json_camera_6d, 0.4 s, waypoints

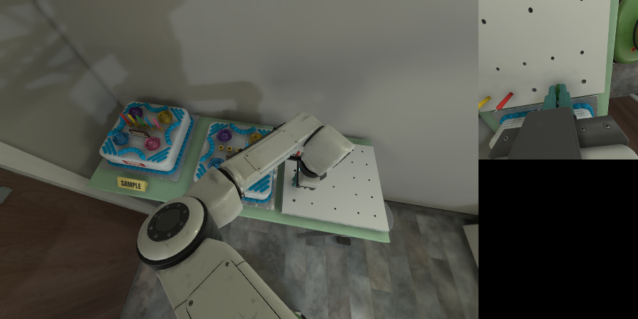R 194 75 573, 0 44 90, -18 88 -43, 9. Base. Head 10 64. Camera 579, 0 -44 -90
{"arm": {"position": [0.194, 0.075, 0.573], "rotation": [0.984, 0.158, -0.080, -0.177, 0.884, -0.433], "gripper": 0.009}, "base": [0.000, 0.000, 0.000], "head": [0.173, 1.116]}

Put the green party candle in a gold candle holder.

{"arm": {"position": [0.195, 0.073, 0.566], "rotation": [0.984, 0.158, -0.080, -0.177, 0.884, -0.433], "gripper": 0.008}, "base": [0.000, 0.000, 0.000], "head": [0.173, 1.116]}
